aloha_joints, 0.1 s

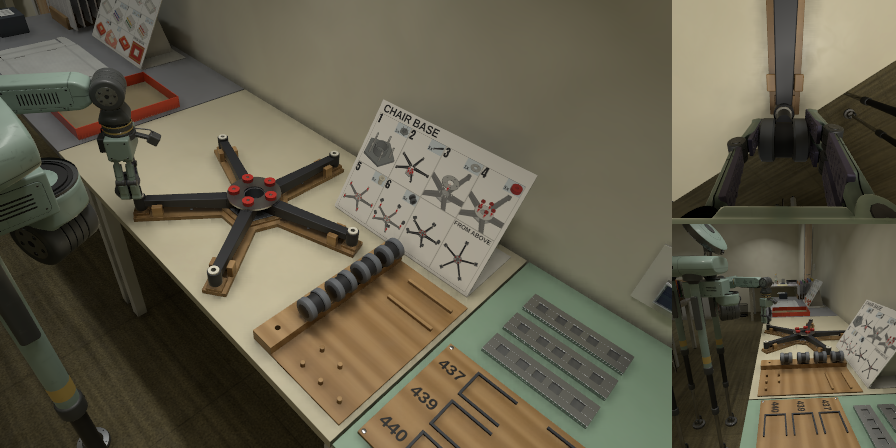R joints -114 108 67 141 61 91 6, 441 168 95, -1 0 -100, -59 -80 0, 52. Torso joints 531. Base. Camera 94 -827 828, 55 51 -66, 71 -70 6
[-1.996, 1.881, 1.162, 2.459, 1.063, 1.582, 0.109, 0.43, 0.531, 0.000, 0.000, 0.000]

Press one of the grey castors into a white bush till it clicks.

[-1.996, 1.883, 1.154, 2.453, 1.053, 1.588, 0.113, 0.36, 0.532, 0.000, 0.000, 0.000]
